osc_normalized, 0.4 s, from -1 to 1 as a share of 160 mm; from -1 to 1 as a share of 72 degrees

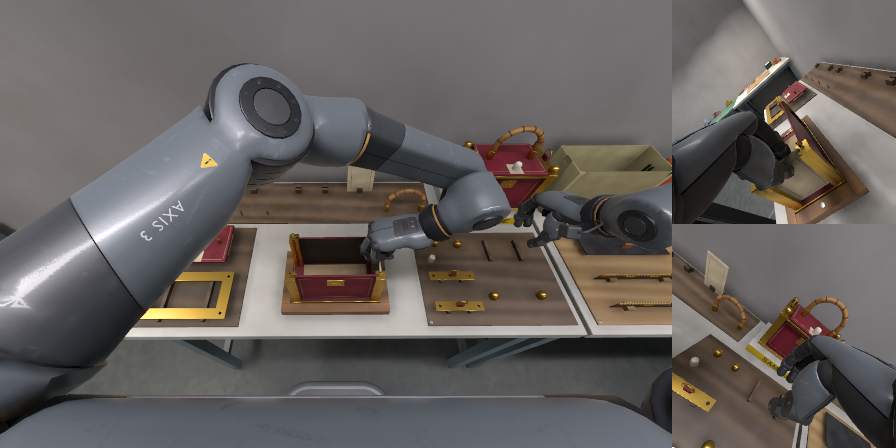R 437 -400 929, 0 0 -100, 100 1 0, 32, tips 17 22 123, 26 71 125, 6 71 124, -13 40 66. L 404 -88 899, -2 15 -99, 1 -99 -15, 0, tips 16 -37 123, 24 -52 125, 6 -53 124, -14 -43 56. Base. Head 0 55. Camera 123 0 1406, 57 0 -82, 0 -100 0

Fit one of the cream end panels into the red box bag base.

[0.000, 0.000, 0.000, 0.000, 0.000, 0.000, 0.35, 0.000, 0.006, 0.000, -0.001, -0.012, -0.002, 0.000, -0.006, 0.000, 0.000, 0.000, 0.000, 0.002, 0.000, -0.023, 0.000, 0.000, 0.000, 1.00, -0.007, 0.012, 0.006, 0.000, -0.009, 0.003, 0.000, 0.000, 0.000, 0.000, 0.000, 0.000, 0.000, 0.000, 0.000, 0.000, 0.000]
